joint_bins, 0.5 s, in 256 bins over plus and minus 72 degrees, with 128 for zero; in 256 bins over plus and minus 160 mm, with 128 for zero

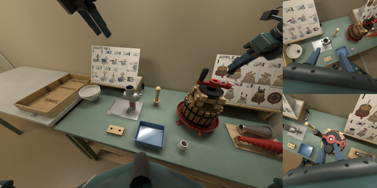R joints 123 73 -93 100 -80 89 12, 474 -373 412, 44 15 -89, 29 -96 -1, 24. L joints 117 37 -73 82 -74 95 8, 502 136 522, 35 -35 -87, -71 -70 0, 60. Torso joints 365. Base. Head 0 40. Camera 115 0 563, 77 0 -64, 0 -100 0

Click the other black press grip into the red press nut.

127 132 118 119 125 119 116 0 128 128 128 128 128 128 128 140 127 128 128 128 128 128
